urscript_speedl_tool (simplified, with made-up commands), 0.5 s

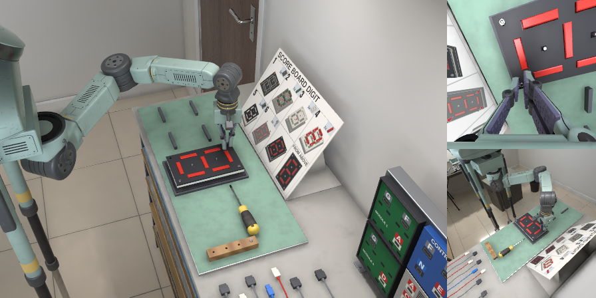R 15 1046 1189, 0 100 1, -100 0 -7, 8. Base. Camera 1115, 0 67 74, 100 0 0

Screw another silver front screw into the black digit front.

speedl(in_tool([-0.007, 0.012, 0.000, 0.00, 0.01, 2.19]), a=5)
rq_move(255)
set_base([0.000, 0.000, 0.000])
